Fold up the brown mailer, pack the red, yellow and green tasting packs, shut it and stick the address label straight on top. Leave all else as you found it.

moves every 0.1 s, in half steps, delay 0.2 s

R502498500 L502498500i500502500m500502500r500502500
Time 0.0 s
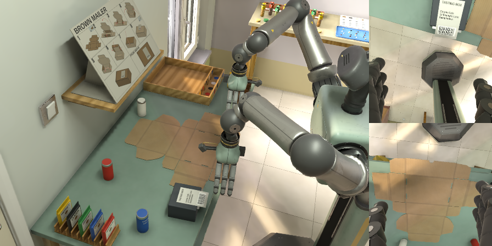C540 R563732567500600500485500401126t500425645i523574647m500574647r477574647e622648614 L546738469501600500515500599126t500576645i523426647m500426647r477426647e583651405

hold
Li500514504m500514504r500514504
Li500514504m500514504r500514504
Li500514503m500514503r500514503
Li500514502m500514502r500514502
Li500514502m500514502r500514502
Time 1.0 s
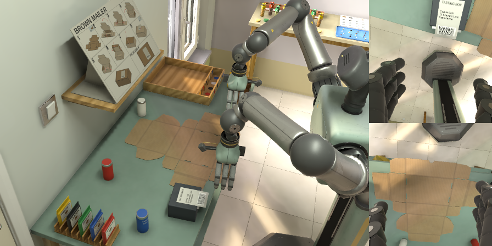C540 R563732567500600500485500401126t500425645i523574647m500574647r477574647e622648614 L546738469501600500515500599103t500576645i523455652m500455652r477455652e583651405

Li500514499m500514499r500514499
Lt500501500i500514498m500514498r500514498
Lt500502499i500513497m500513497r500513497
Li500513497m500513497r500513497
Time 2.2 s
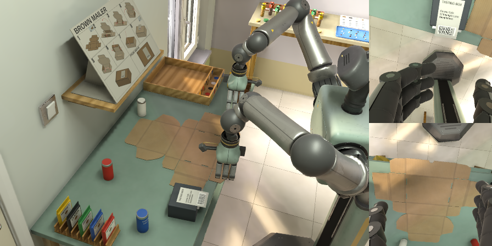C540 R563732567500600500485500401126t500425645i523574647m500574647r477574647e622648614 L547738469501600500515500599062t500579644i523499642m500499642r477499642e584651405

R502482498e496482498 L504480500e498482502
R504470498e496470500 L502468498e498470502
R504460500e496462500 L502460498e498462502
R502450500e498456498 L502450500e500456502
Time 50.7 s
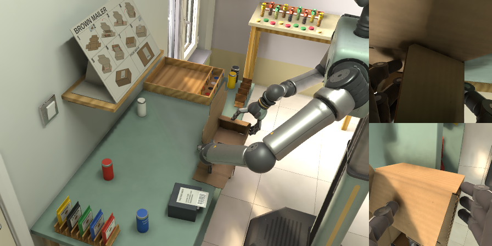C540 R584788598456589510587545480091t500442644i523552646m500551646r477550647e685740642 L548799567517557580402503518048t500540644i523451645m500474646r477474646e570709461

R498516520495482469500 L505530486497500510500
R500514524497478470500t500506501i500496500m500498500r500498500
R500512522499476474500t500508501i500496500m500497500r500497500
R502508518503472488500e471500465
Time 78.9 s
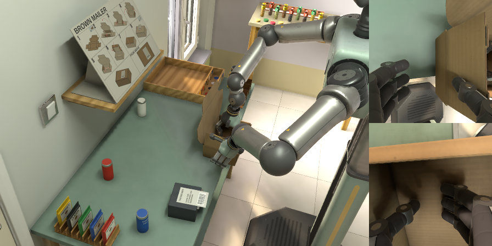C540 R564801594491599504592510462031t500475645i523523647m500524646r477524646e606691644 L553779540479585547544465583058t500538645i523462646m500463647r477463647e574684436

L488516559503502512500t500517500
L492528558505500511500t500515500
L495540550503498508500t500513499
Rm500498502 L501544528495494510500
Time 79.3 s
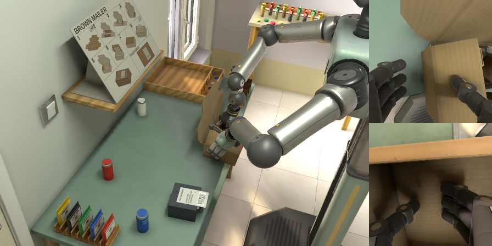C540 R564801594491599504592510462031t500475645i523524646m500524646r477524646e606691644 L550780553473583549552470580071t500544645i523455646m500455647r477456647e568687446

Ri500507503 L505544509487490511500
L506542499480486514500t500502500
L505538494478484516500t500499501
L505536494477484514500t500497501
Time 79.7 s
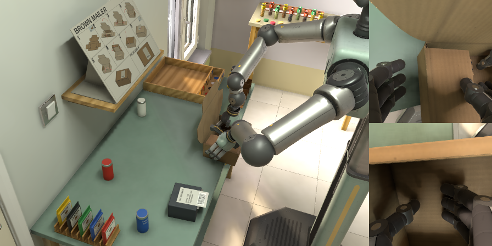C540 R564801594491599504592510462031t500475645i523523647m500524647r477524647e606691644 L550789557465583543549478584082t500554644i523455646m500455647r477455647e565695455

Rm500499501 L504536496475484510500t500496501
L504530496474488499500t500495501
Ri500508502r500508502 L511524495473492487500t500494501
L513518491474496477500t500494501
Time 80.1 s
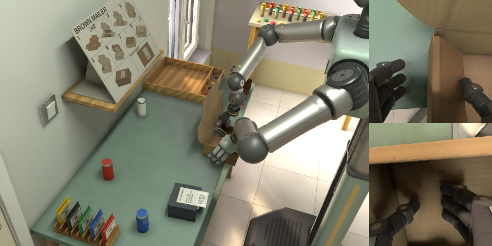C540 R565801594491599504592510462030t500475645i523523647m500523647r477524647e606691644 L551797556454585524541496591081t500553644i523455646m500455647r477455647e564702466

Rr500507502 L513512489477498474500t500494500
L507506493483498484500t500494500
Rm500499501
L500502496498500498500
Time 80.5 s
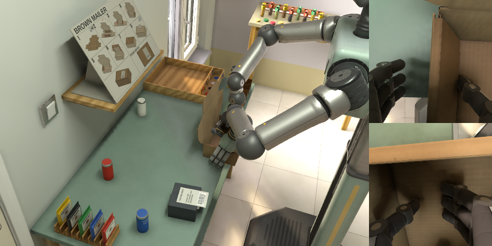C540 R564801594491599504592510462031t500475645i523523647m500523647r477524647e606691644 L554800555467594508539506592076t500549645i523455646m500455647r477455647e565709477

Lt500496500
hold
Ri500508502r500506502 Lt500501500i500509500m500509500r500509500
Lt500501500i500509501m500509501r500509501
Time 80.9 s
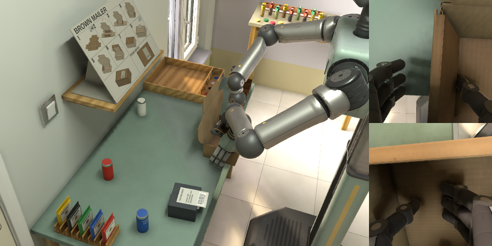C540 R564801594491599504592510462031t500475645i523523647m500523647r477524647e606691644 L554800554468595507539506592075t500547645i523455646m500455647r477455647e565710479

Lt500494500i500508501m500509501r500509501
L500500500t500481500i500508501m500508501r500508501
Li500508501m500509501r500509501
Li500509500m500509500r500509500
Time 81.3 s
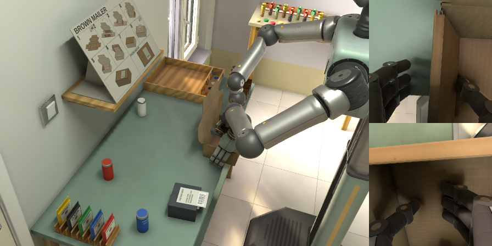C540 R564801594490599504592510462031t500475645i523523646m500523647r477524647e606691644 L554800554468595507539506592065t500547645i523463647m500464647r477464647e565710479

Li500509500m500509500r500509500
Rr500505502 Li500509499m500509499r500509499
Ri500509502 Li500509499m500509499r500509499
Rm500500501 Li500509499m500509499r500509499
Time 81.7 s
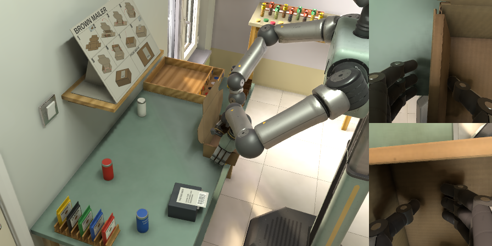C540 R564801594490599504592510462031t500475645i523523646m500523647r477524647e606691644 L554800554468595507539507592042t500534646i523473648m500474648r477474648e565710479

Li500508499m500509499r500509499
Li500508499m500509499r500509499
Li500508499m500509498r500509498
Ri500509503 Lt500499499i500500501m500501500r500501500
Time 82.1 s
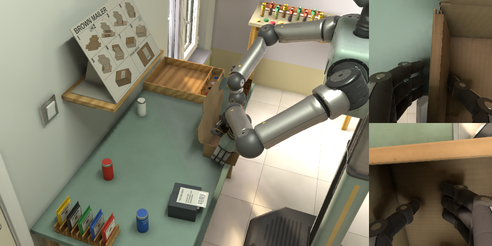C540 R564801594490599504592510462031t500475645i523523646m500524646r477524647e606691645 L554800554468595507539507592031t500534646i523483646m500485647r477485647e565710479

Rr500504502 Li500501501m500501501r500501501
Li500504500m500503501r500503501
Li500505500
Lt500499500i500505500m500505500r500505500
Li500505500m500505500r500505500
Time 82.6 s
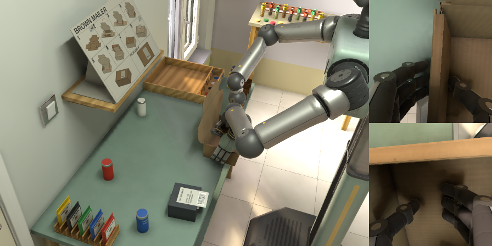C540 R564801594490599504592510462031t500475645i523523646m500524647r477524647e606691645 L554800554468595507539507592028t500535645i523488647m500489647r477489647e565710479

Li500501500m500501500r500501500
Lt500492498i500502498m500502498r500502498
Rr500503502 Lt500483496i500505497m500505497r500505497
Lt500476493i500509495m500510495r500509495
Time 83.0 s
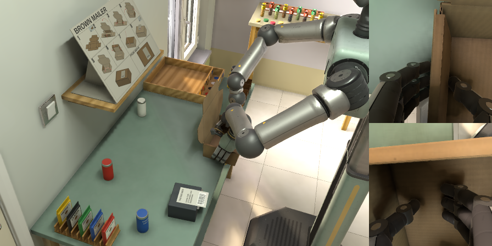C540 R564801594490599504592510462031t500475645i523523646m500524647r477524647e606691645 L554800554468595507539507592024t500535645i523493647m500494647r477495647e565710479

Li500509496r500509496
Lt500479494i500511496m500511495r500510496
Li500511496m500512495r500511496
L502498502506500497500i500511496m500512495r500511496
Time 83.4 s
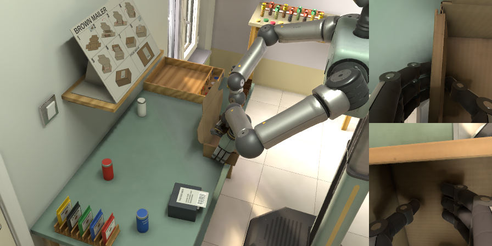C540 R564801594491599504592510462031t500475645i523523646m500523647r477524647e606691645 L554801554468595506539507592012t500527644i523496645m500497645r477497645e565710479

L502498502515500495500t500487496i500512496m500512496r500512496
Ri500510503 L502498502517502494500m500512495r500512495
L502498504517502494500t500486495
Rr500503502 L503498506519500492500
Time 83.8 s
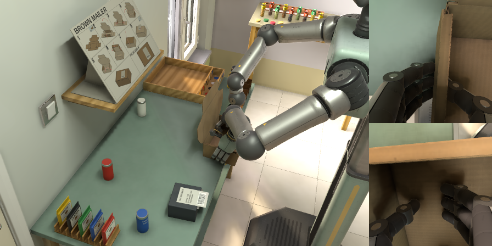C540 R564801594490599504592510462031t500475645i523523646m500523647r477524647e606691645 L554801553470595510538502592004t500522643i523499645m500500645r477500645e565709475

L503498506519500492500i500509495
Rr500502502 L503498506519500494500
L503498506519500494500
L503496508519500492500t500484494i500507496m500510495
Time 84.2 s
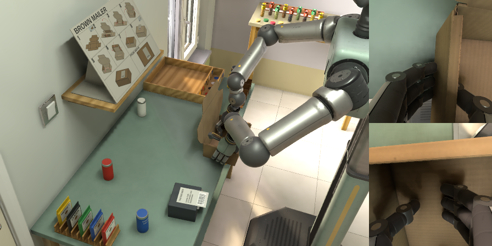C540 R564801594491599504592510462031t500475645i523523646m500523647r477524647e606691645 L553801553475594521538490592004t500523644i523501645m500501645r477501645e567707466

L503496508519500492500
L503496508521500494500
L503496508521500494500
L503496510521500494500i500505498m500509496r500513494
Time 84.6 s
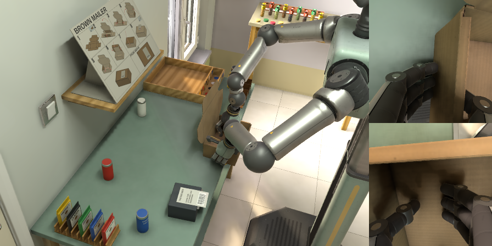C540 R565801594491599504592510462030t500475645i523523646m500523647r477524647e606691645 L553801553479593532538478590005t500523644i523502644m500501645r477500645e570706459

Rm500501501 L503494510519500494500
Ri500511503 L503494510515500495500
hold
Lt500482493i500504498r500514493
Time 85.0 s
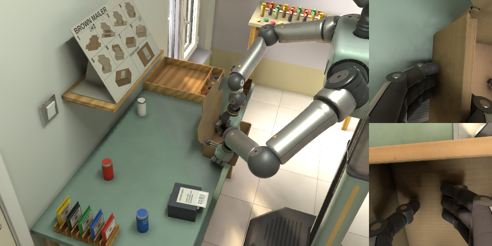C540 R565801594491599504592510462030t500475645i523523646m500523647r477524647e606691645 L553801552484589542537466587005t500524645i523502644m500501645r477499646e572705453

hold
Rr500501502 L505494513504498500500t500483493i500503498m500509496r500512494
L505496513494498503500t500485494i500502499m500508496r500511495
L505498513485498507500t500486495m500507497r500510496
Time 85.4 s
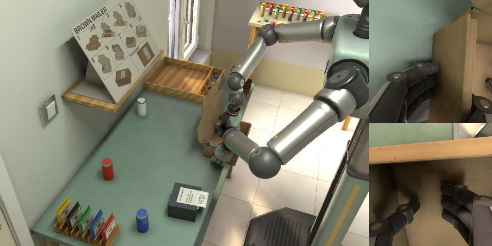C540 R564801594491599504592510462031t500475645i523523646m500523647r477524647e606691645 L553801552484589543537465586006t500524645i523502644m500501645r477499645e572705453

L505500513479500508500t500488495i500502499r500512494
L505502513477500510500m500506497
L505504513475500510500t500489496i500502499r500511495
L505504511475500510500t500490497
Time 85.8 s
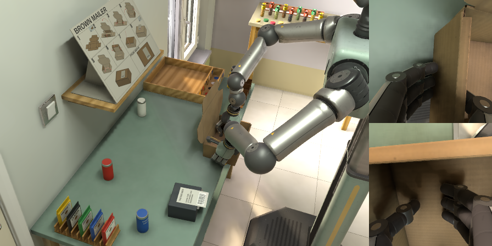C540 R565801594490599504592510462030t500475645i523523646m500523647r477524647e606691645 L553801553478593530538479590005t500523644i523501645m500501645r477500645e570706458

L505506511473498511500t500491497
L505506511475500510500i500504498
Ri500512503 L505506509483500506500
Rm500502501 Lt500492498i500506498
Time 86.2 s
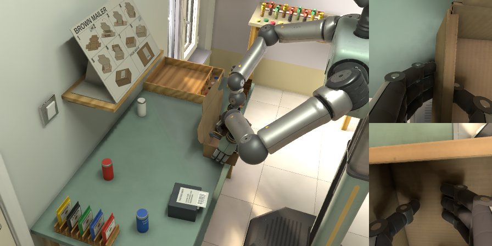C540 R565801594490599504592510462030t500475645i523523646m500523647r477524647e606691645 L554801553470595513539500592004t500522643i523500645m500500645r477501645e566708471

hold
hold
L503506508500500498500t500496499i500503499m500504499r500505498
L503504510502500496500t500499500i500500499m500501500r500500501
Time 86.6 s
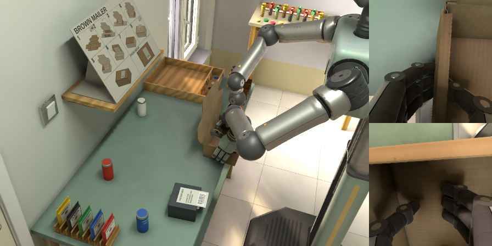C540 R565801594490599504592510462030t500475645i523523646m500523647r477524647e606691645 L554801553468594508539505592004t500522643i523499646m500500645r477501645e565710476

L503504510504500496500t500501500i500499500m500499500r500499500
L503502512504500498500
Rr500500502 L503500512504500498500t500502500i500500499m500500499r500501499
L503494512504500496500t500502500i500500499r500501499
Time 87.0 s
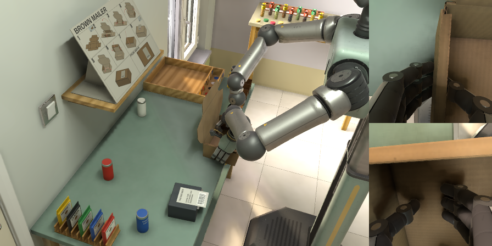C540 R564801594490599504592510462031t500475645i523523646m500523647r477524647e606691645 L554801554469595510539503592008t500523643i523497646m500497646r477498646e565709476

L503476512503500494500t500505500i500497499m500497499r500498498
L503450512499500490500t500510501i500490499m500491499r500488499
L503422510496500483500i500485499m500489498r500485499
L501408506494496479500i500482499m500486498r500482498e456432534
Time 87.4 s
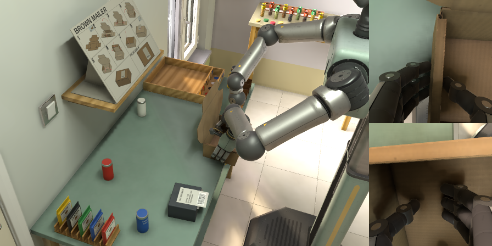C540 R564801594491599504592510463031t500475645i523523646m500523647r477524647e606691645 L554797555472595511539500592016t500526644i523492647m500492647r477492647e565709475

Ri500512503 L502426502494478479500t500502501i500488500m500485499r500489500e454420540
L500454500496458481500i500496501m500492501r500495501e466434539
Ri500513503r500500501 L500476502498446484500t500499500m500498501r500500501e474444536
L500488502498442484500t500498500m500501501e478448534
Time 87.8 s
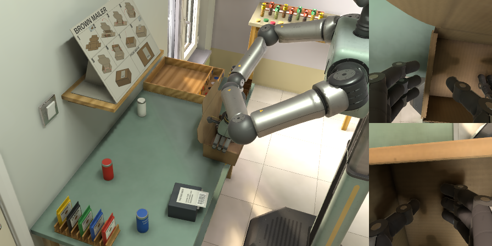C540 R564801594490599503592510462031t500475645i523523646m500523647r477524647e606691645 L555782556485599506528498596039t500533645i523475646m500476645r477476645e558697481

L500494500499440486500t500497500e481448526
L502496502501442488500t500497500i500501500e485452525
L500496502501442490500t500496500e488452521
Rr500499501 L500498500501440492500e490456517
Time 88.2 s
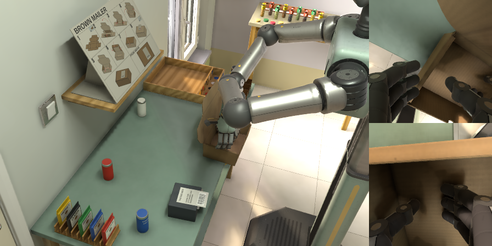C540 R564801594490599504592510462031t500475645i523523646m500523647r477524647e606691645 L555779556495600501484498599037t500531645i523476647m500476646r477476646e553685488

L500500500501440494500t500497500
L500502502500440496500t500497500
L500504500500440498500e502510500
L500504500500440500500t500498500e499494508
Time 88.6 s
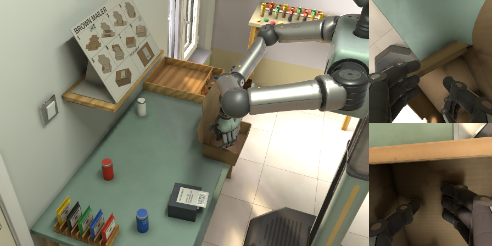C540 R564801594490599504592510462031t500475645i523523646m500524647r477524647e606691645 L556779557500600500443500582034t500528645i523476647m500476646r477476646e551677491

L502504500500440500500
L502504502500444500500e500502500
L500504500500464500500
Rr500498501
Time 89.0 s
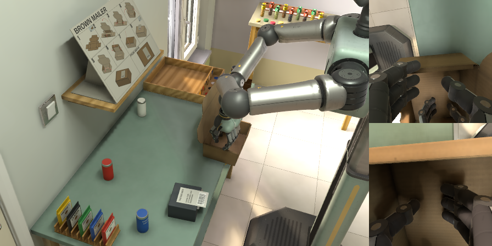C540 R564801594490599504592510462031t500475645i523523646m500524647r477524647e606691644 L556780557501600500413500548032t500525645i523476647m500476646r477476646e551678491

hold
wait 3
L500500498
L498500496
hold
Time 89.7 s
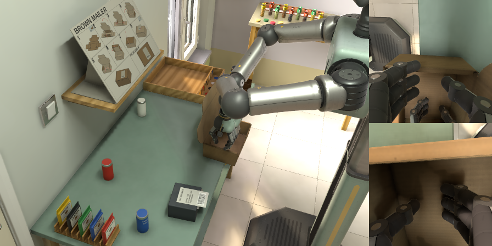C540 R564801594490599504592510462031t500475645i523523646m500523646r477524647e606691644 L556780557500600500408500539031t500525645i523476647m500476646r477476646e551678491

Rm500502502 L500500500
hold
L500502500
L498514500
Rr500497501 L498526500
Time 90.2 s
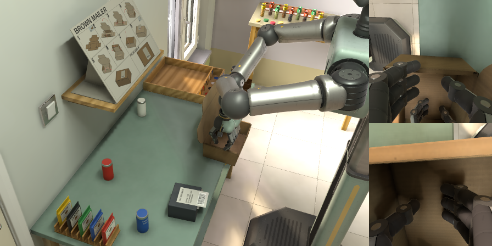C540 R564801594490599504592510463031t500475645i523523646m500523647r477524647e606691644 L556780556500600500408500539031t500525645i523476647m500476646r477476646e551678491

Rm500503501 L498528500
L500522500
L500528498m500501501
L500534498t500499500i500501500m500500501
